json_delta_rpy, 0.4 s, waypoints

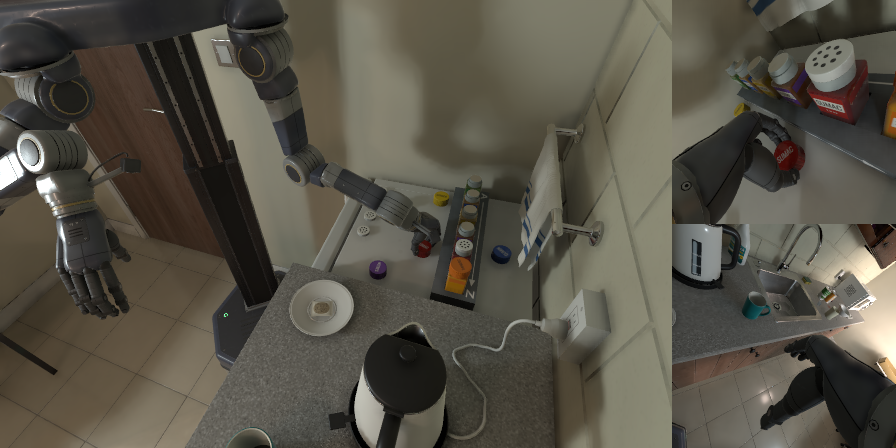R 425 -159 302, 0 0 -100, 100 0 0, 96, tips 15 -12 123, 21 106 124, 4 106 125, -13 107 122, -28 104 102. L 349 512 24, 0 0 -100, 34 -94 0, 42, tips 15 -16 125, 24 -72 126, 6 -73 126, -10 -40 66, -22 -39 59. Base. Camera 910 113 791, -68 18 -71, 32 94 -7

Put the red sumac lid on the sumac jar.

{"right": {"position": {"x": 0.3, "y": 0.4, "z": -0.1}, "rotation": {"roll": -0.1, "pitch": 0.1, "yaw": 0.0}}, "left": {"position": {"x": 0.8, "y": 0.2, "z": 12.7}, "rotation": {"roll": -0.1, "pitch": 0.0, "yaw": 0.0}, "grip": 0.26, "thumb": {"thumb_x": 2.0, "thumb_y": -20.7, "thumb_z": -4.5}, "index": {"index_x": -1.4, "index_y": 9.6, "index_z": -2.9}, "middle": {"middle_x": 0.0, "middle_y": 8.8, "middle_z": -3.0}, "ring": {"ring_x": 0.0, "ring_y": -0.1, "ring_z": -4.7}, "little": {"little_x": 1.0, "little_y": -1.0, "little_z": -3.0}}}
